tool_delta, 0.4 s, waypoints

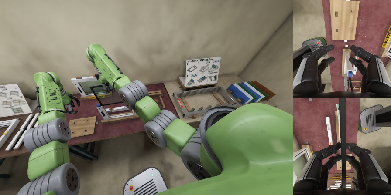R -245 476 487, 4 100 -4, 18 -4 -98, 0, tips 18 -7 145, 18 7 146, -18 8 146, -18 -7 146. L -502 565 395, 0 100 0, -18 0 98, 40, tips 18 28 147, 18 -28 146, -18 -29 146, -18 28 147. Base. Camera 857, 0 75 66, 100 0 0

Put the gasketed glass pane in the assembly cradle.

R502500508500500500500t500530480i500455463m500458468r500544466 L501500499501499500501i500500500m500501500r500500500 B500500500
